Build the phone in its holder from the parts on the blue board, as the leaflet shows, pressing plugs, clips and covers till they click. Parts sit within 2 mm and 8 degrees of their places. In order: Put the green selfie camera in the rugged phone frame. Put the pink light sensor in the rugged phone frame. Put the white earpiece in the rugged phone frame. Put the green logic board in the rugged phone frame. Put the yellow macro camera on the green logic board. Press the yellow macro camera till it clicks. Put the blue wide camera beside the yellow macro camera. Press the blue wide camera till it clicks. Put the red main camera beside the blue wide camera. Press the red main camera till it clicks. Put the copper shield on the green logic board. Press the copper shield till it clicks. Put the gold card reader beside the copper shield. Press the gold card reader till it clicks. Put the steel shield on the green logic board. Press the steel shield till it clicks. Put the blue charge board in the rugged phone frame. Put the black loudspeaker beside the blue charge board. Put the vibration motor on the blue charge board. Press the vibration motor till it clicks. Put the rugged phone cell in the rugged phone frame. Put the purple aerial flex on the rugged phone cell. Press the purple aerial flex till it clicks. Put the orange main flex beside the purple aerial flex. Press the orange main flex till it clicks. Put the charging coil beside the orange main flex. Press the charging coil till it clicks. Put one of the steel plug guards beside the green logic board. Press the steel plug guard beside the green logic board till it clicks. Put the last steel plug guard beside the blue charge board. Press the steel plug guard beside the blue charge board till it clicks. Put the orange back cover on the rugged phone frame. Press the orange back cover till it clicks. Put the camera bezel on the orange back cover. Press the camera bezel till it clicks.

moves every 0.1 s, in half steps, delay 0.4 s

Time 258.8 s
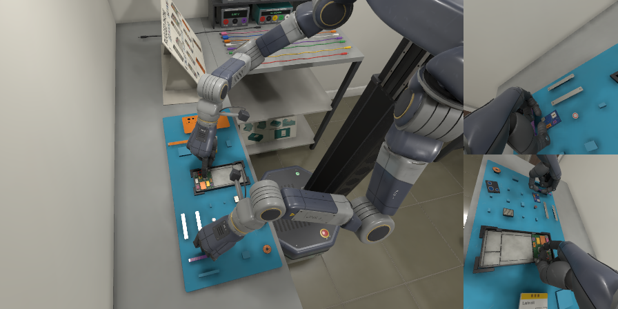C554 R490670367507598518464519409000t533578594i529610620m505540564r490537559l478538555e522632452 L497672300500600500592500538004t518467606i518439608m506456574r490459566l479461560e595650309

R490462503500478500500
R494474501498484501500
hold
R503498501500498500500
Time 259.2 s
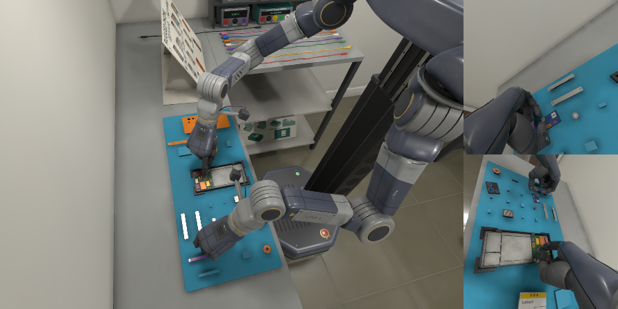C554 R490667367507598518467520408000t533578594i529609622m505540564r490537559l478538555e520631452 L497672300500600500592500538004t518467606i518439608m506456574r490459566l479461560e595650309

hold
hold
R501512502 Lt499504501i499496500
R501524502e504504503 Lt499509502i499492500
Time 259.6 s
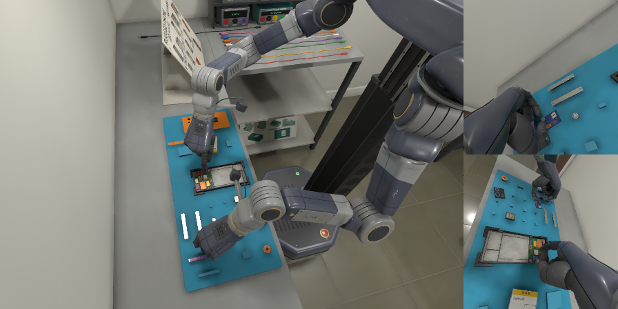C554 R489663367505598518474519405000t533578594i529609622m505540564r490537559l478538555e518629452 L497672300500600500592500538004t518467606i518439608m506456574r490459566l479461560e595650309

R501526502
R501522502 Lt500505500
R504516503
R503514501 Lt500500499
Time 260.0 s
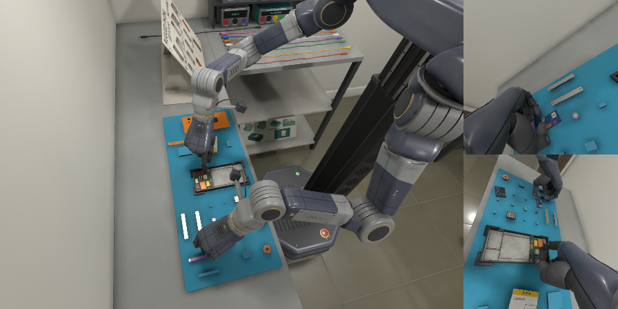C554 R489666367505598519474519405000t533578594i529609622m505540564r490537559l478538555e519629452 L497672300500600500592500538010t517471607i518435608m506456574r490459566l479461560e595650309

R501516502
R501526502i500501500
R502536504
R504544503
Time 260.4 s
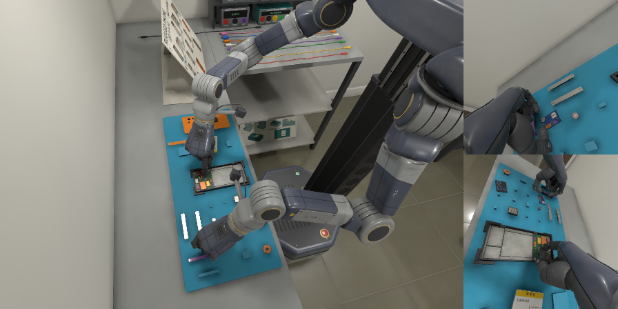C554 R489670367505598518474519405000t533578594i529609622m505540564r490537559l478538555e520631452 L497672300500600500592500538017t517476607i517431608m506456574r490459566l479461560e595650309

R504544503 L496510502
R504536503i498499500 L493516503
R504516503 L494520505
R504496503i498497501 L495518504
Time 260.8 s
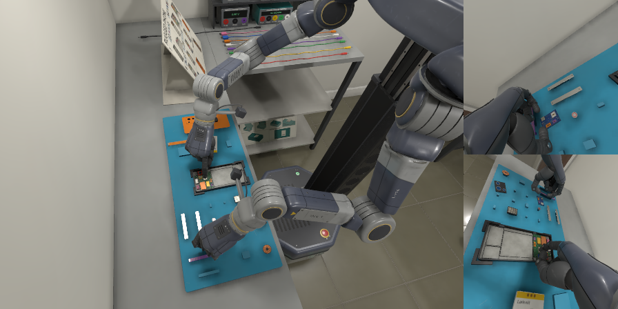C554 R488672367504599513474513404000t533578594i530611621m505540564r490537559l478538555e523633453 L498672300500600500592500538017t517475607i517431608m506456574r490459566l479461560e595649309

R503480501i498497501 L499516503
R503466501i498497502 L501510502
R504456503i499497502 L504506503
R504458503i500499501e479474497 L505504502
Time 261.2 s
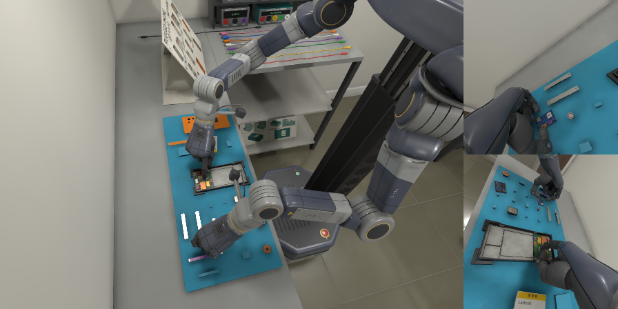C554 R488672367505599514474515404000t533578594i529613620m505540564r490537559l478538555e523633453 L497676301500600500592500538017t517475607i517431608m506456574r490459566l479461560e595650311

R503474501i501500500
hold
hold
hold
